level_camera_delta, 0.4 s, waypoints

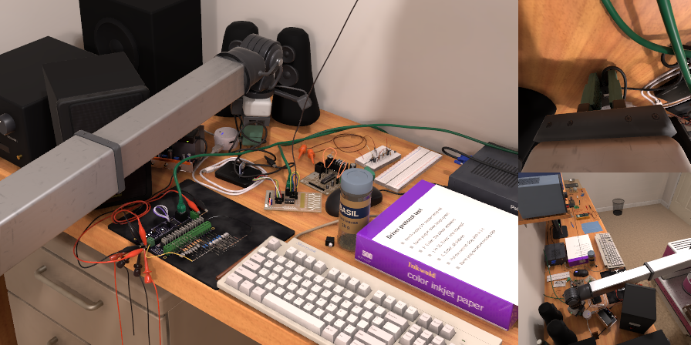R -11 896 1555, -10 99 -3, 12 -2 -99, 15. Camera 1661, 0 53 84, 100 -1 0

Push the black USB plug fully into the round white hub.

R497499492503495498485
